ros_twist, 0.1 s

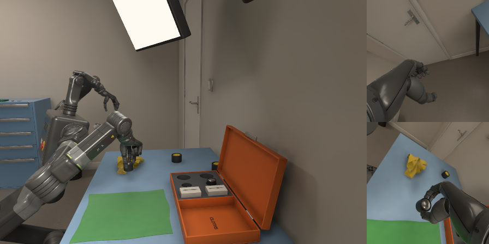R 245 -421 895, -1 0 -100, 71 71 0, 32, tips 14 22 124, 24 70 125, 6 69 125, -10 41 58, -22 41 53. L 428 374 1015, 0 0 -100, -100 0 0, 57, tips 15 -11 124, 21 -83 126, 4 -83 125, -12 -84 122, -27 -85 109. Base. Camera -112 -1374 1267, 54 82 -19, 83 -55 0

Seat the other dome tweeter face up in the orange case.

right_twist: {linear: {x: 0.151, y: -0.146, z: -0.001}, angular: {x: 0.01, y: -0.01, z: -0.66}}
right_gripper: {position: 0.018}
right_thumb: {thumb_x: 0.000, thumb_y: 0.000, thumb_z: 0.000}
right_index: {index_x: 0.000, index_y: 0.000, index_z: 0.000}
right_middle: {middle_x: 0.000, middle_y: 0.000, middle_z: 0.000}
right_ring: {ring_x: 0.001, ring_y: 0.007, ring_z: -0.012}
right_little: {little_x: -0.002, little_y: 0.006, little_z: -0.010}
left_twist: {linear: {x: 0.000, y: 0.000, z: 0.000}, angular: {x: 0.00, y: 0.00, z: 0.00}}
left_gripper: {position: 0.057}
left_thumb: {thumb_x: 0.000, thumb_y: 0.000, thumb_z: 0.000}
left_index: {index_x: 0.000, index_y: 0.000, index_z: 0.000}
left_middle: {middle_x: 0.000, middle_y: 0.000, middle_z: 0.000}
left_ring: {ring_x: 0.000, ring_y: 0.000, ring_z: 0.000}
left_little: {little_x: 0.000, little_y: 0.000, little_z: 0.000}
cmd_vel: {linear: {x: 0.000, y: 0.000}, angular: {z: 0.00}}
